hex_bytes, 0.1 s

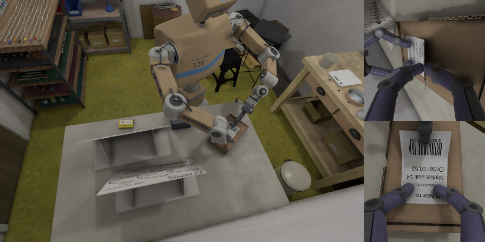R 299 894 453, 40 81 43, 74 -1 -67, 28, tips 0 -23 146, 0 21 146. L 354 879 517, -51 64 -57, 44 77 47, 0, tips 0 6 146, 0 -7 146. Base. Camera 973, 5 85 52, 100 -6 0

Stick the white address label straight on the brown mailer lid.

800800800800800800BB68008008008008008008007EC804800800800F2980082F8018007D7802800800800
